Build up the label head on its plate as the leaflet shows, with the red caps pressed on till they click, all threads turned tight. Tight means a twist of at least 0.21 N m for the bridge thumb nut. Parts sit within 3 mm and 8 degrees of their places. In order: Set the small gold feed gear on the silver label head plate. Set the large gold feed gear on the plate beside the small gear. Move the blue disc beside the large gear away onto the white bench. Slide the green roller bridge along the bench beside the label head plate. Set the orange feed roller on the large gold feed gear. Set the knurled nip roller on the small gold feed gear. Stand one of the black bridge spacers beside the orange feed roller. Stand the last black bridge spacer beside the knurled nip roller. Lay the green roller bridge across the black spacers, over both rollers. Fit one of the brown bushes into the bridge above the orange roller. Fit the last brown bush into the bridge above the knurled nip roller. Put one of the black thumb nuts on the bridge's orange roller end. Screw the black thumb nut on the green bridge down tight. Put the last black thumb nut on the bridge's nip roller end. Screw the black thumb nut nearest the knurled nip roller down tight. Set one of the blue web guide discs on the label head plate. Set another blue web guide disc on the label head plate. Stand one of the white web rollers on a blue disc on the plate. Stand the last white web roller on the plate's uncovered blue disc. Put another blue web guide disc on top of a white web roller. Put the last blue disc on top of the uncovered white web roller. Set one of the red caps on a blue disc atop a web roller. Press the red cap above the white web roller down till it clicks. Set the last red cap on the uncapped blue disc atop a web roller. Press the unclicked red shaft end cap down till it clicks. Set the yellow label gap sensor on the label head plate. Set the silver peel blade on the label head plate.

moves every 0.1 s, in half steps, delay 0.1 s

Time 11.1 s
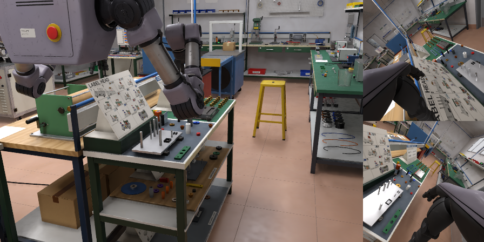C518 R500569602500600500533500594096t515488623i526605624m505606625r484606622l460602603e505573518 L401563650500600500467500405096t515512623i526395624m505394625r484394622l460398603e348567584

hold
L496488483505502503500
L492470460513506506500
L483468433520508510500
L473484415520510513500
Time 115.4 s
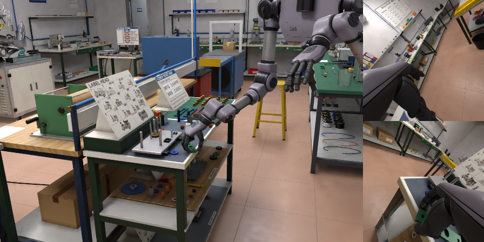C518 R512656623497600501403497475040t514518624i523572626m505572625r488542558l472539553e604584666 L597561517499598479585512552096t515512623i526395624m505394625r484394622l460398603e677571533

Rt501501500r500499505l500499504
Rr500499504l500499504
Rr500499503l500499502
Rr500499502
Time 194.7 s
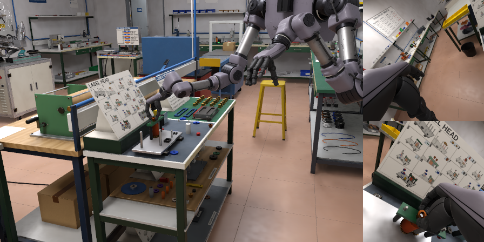C518 R463627660496600501408496539016t514530624i522561625m505561625r488543556l472540551e564576678 L571561543497598479590512542096t515512623i526395624m505394625r484394622l460398603e654571550

hold
R502508504
hold
R502506504
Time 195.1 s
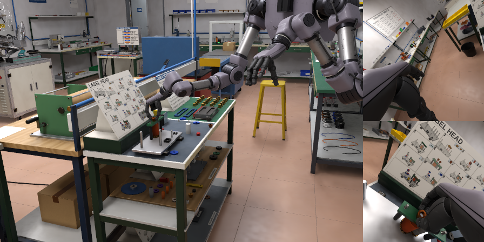C518 R463627660497600501406497533016t515530624i522561625m505561625r488543556l472540551e564576680 L571561543497598479590512542096t515512623i526395624m505394625r484394622l460398603e654571550

R502502504
R502496504500496500500
R501498506500484500500
R501502506500472500500
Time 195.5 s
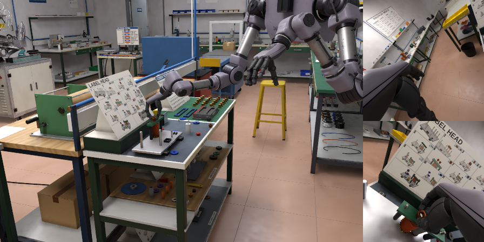C518 R463626660497600501405497532016t514530624i522561625m505561625r488543556l472540551e565577680 L571561543497598479590512542096t515512623i526395624m505394625r484394622l460398603e654571550

R500502504500478500500
R498504503500494500500
R497504501502514501500
R500504500502530501500
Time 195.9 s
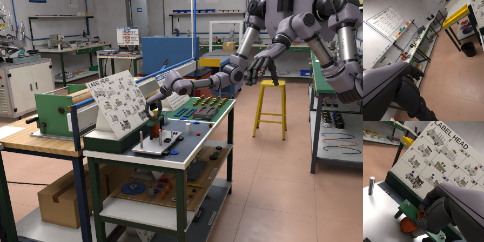C518 R463626660497600500402497520016t514530624i522561625m505561625r488543556l472540551e565577683 L572561543497598479590512542096t515512623i526395624m505394625r484394622l460398603e654571550

R503504499500538500500
R503504502500536500500
R504506505501524498500
R502506504501508498500t503521493m500490496
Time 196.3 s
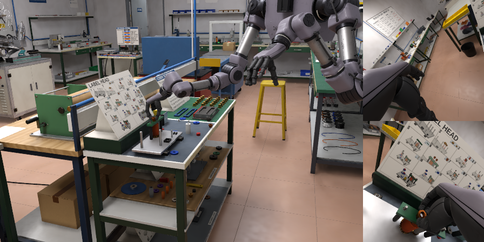C518 R463626660496600501409496541016t514530624i522561625m505562625r488543556l472540551e564576678 L571561543497598479590512542096t515512623i526395624m505394625r484394622l460398603e654571550

R502508504501488498500
R502508504500474500500
R502508504500478500500
hold
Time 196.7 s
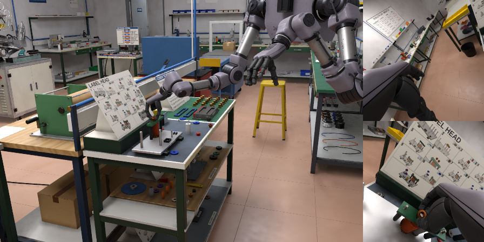C518 R463627660496600501406496534016t515530624i522561625m505561625r488543556l472540551e564576679 L571561543497598479590512542096t515512623i526395624m505394625r484394622l460398603e654571550

hold
hold
R502502504
R504498505500498500500
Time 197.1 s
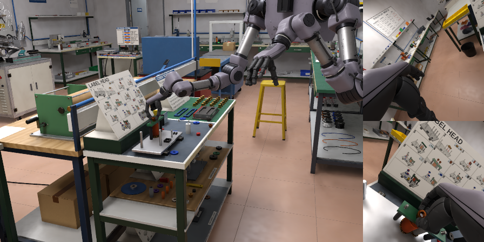C518 R463627660496600501406496533016t515530624i522561625m505561625r488543556l472540551e565576680 L571561543497598479590512542096t515512623i526395624m505394625r484394622l460398603e654571550

R501498506500484500500
R498502503500472500500
R499502502501478498500
R502504501500494500500
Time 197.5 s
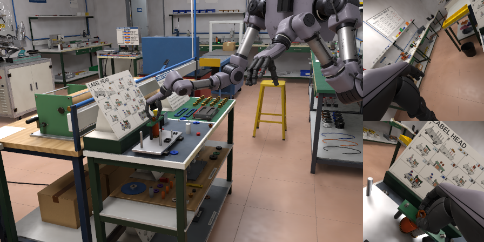C518 R463626660497600501402496521016t515530624i522561625m505561625r488543556l472540551e565577682 L571561543497598479590512542096t515512623i526395624m505394625r484394622l460398603e654571550

R503504502500514500500
R507504504500530500500
R504504505500538500500
R501506506501536498500
